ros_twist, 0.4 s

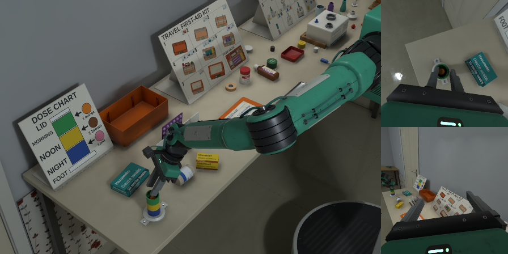R 501 -159 482, 66 75 -7, 73 -60 33, 110. L 425 746 114, 20 44 -87, 91 -42 0, 29. Base. Camera -461 1435 1319, 54 -53 -65, -70 -71 -1

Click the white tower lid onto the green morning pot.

right_twist: {linear: {x: 0.000, y: -0.001, z: 0.000}, angular: {x: 0.00, y: 0.00, z: 0.00}}
right_gripper: {position: 0.110}
left_twist: {linear: {x: 0.102, y: -0.210, z: 0.037}, angular: {x: 0.02, y: -0.02, z: -0.14}}
left_gripper: {position: 0.029}
cmd_vel: {linear: {x: 0.000, y: 0.000}, angular: {z: 0.000}}
